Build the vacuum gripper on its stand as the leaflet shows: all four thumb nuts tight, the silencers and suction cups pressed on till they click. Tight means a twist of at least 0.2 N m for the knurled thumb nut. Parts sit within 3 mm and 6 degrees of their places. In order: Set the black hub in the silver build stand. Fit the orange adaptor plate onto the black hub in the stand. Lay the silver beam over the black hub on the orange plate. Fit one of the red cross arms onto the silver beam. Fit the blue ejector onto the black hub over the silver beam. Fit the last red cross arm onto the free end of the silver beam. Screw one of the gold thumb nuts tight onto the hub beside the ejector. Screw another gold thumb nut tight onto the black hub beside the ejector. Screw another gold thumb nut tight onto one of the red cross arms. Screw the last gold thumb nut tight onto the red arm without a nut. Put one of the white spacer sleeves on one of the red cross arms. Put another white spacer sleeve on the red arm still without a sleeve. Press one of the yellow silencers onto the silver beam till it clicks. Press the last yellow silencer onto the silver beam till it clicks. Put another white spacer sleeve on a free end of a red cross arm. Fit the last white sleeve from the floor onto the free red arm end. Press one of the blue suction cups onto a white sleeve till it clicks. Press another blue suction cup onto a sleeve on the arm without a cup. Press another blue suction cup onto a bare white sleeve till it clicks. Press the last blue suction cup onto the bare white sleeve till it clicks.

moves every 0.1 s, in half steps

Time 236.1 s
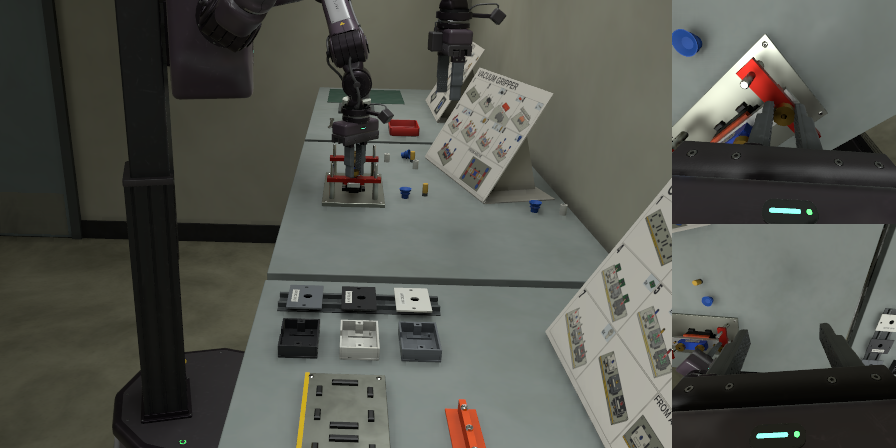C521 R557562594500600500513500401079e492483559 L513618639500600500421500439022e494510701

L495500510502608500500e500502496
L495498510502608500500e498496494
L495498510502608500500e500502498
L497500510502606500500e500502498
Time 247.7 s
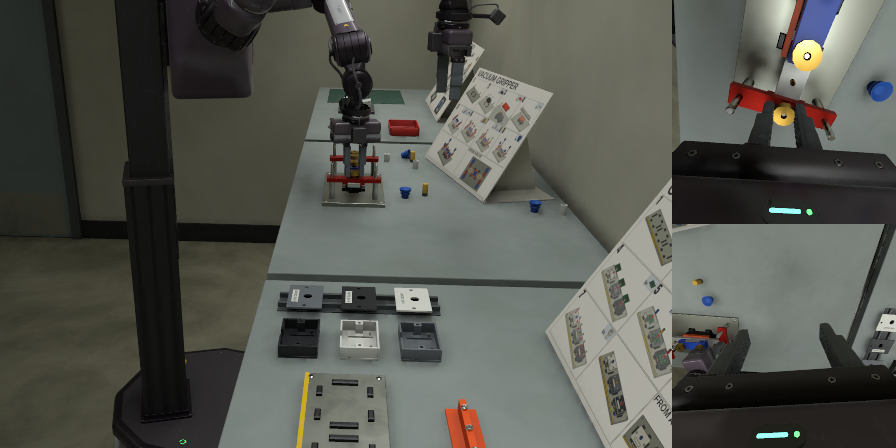C521 R557562594500600500514500401079e492483559 L513618639500600500600500509022e495516704

L496500504500608498500
L496500504500610498500
L496500504500608500500e495482486
L496500504500608500500e498496494
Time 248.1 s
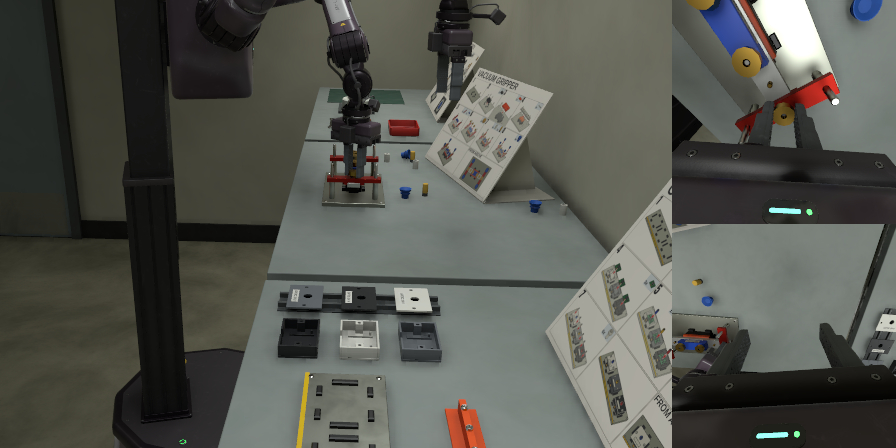C521 R557562594500600500513500401079e492483559 L513618639499600500574500433022e494510701

L496500504500608498500e500502498
L496500506500608498500e500502496
L496500506500608498500e500502498
L494500506500610500500e500502498
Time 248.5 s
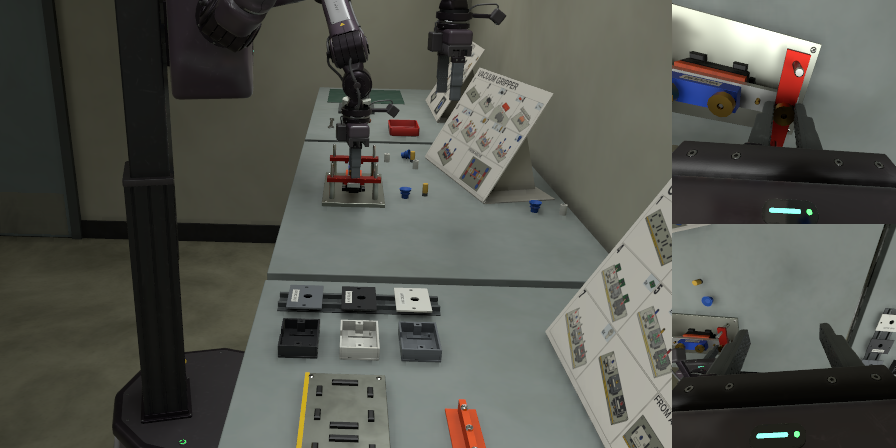C521 R557562594500600500513500401079e492483559 L513618639500600500501500400022e494510701

L494500506500608500500e500502498
L494500506500608500500e500502496
L494500508500608500500e502508500
L496500508500610500500e500502498
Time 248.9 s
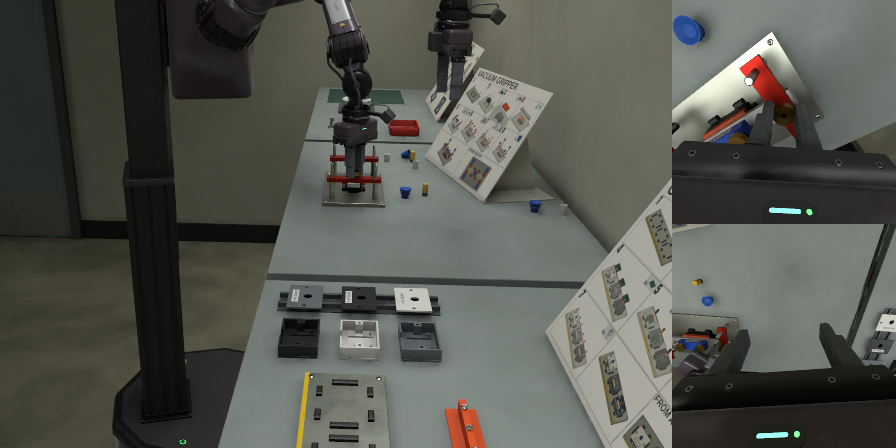C521 R557562594500600500513500401079e492483559 L513618639500600500428500431022e494510701

L496500508500610500500e498496494
L496500508502608500500e500502498
L496500508502608498500e502508500
L495498510500608498500e500502498
